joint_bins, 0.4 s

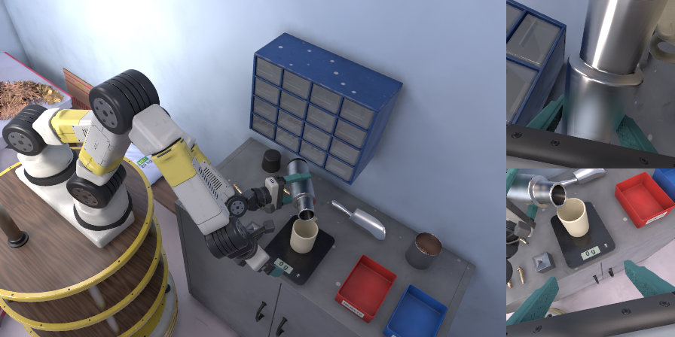R joints 70 13 -18 116 49 45 69, 239 -629 188, 49 -11 -87, -22 -98 0, 110. L joints -62 79 5 68 41 -58 66, 572 -560 128, 87 -49 -7, -14 -11 -98, 74. Camera -236 -893 1152, 55 38 -75, 61 -79 5

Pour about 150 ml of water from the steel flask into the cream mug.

128 128 128 128 128 128 128 255 127 127 126 128 128 127 124 148
